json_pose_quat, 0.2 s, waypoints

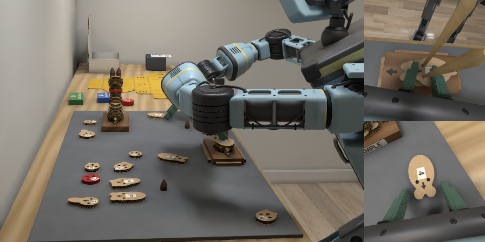R 653 -333 26, 63 6 -78, 11 -99 0, 61. L 416 -26 71, -62 -11 -78, -17 99 0, 25. Base. Camera 272 1290 515, 19 -94 -30, -98 -21 4
{"right": {"position": [0.653, -0.333, 0.026], "rotation": [0.017, -0.941, -0.050, -0.334], "gripper": 0.061}, "left": {"position": [0.416, -0.026, 0.071], "rotation": [0.331, 0.079, -0.940, 0.029], "gripper": 0.025}, "base": [0.000, 0.000, 0.000]}

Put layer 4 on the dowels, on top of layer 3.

{"right": {"position": [0.653, -0.333, 0.027], "rotation": [0.017, -0.941, -0.048, -0.336], "gripper": 0.030}, "left": {"position": [0.416, -0.026, 0.069], "rotation": [0.333, 0.084, -0.939, 0.032]}, "base": [0.000, 0.000, -0.001]}
